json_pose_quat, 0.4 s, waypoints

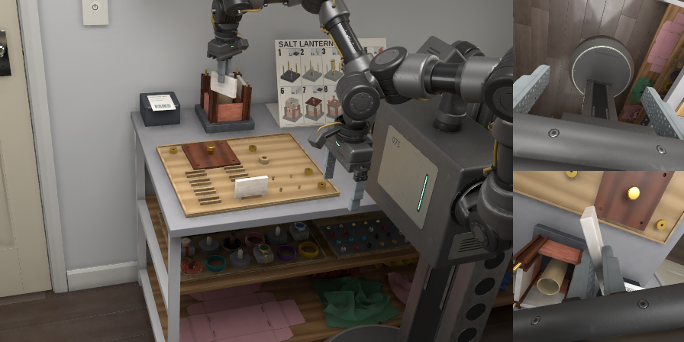R 392 -637 233, 0 2 -100, 84 55 1, 11. L 370 112 307, 0 0 -100, 0 -100 0, 110. Base. Camera 933 1040 982, -32 -79 -52, -94 33 8
{"right": {"position": [0.392, -0.637, 0.233], "rotation": [0.003, -0.475, -0.880, -0.008], "gripper": 0.011}, "left": {"position": [0.370, 0.112, 0.307], "rotation": [0.001, 1.000, 0.000, 0.000], "gripper": 0.110}, "base": [0.000, 0.000, 0.000]}

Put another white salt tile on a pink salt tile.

{"right": {"position": [0.389, -0.775, 0.247], "rotation": [0.001, -0.683, -0.730, -0.001], "gripper": 0.000}}
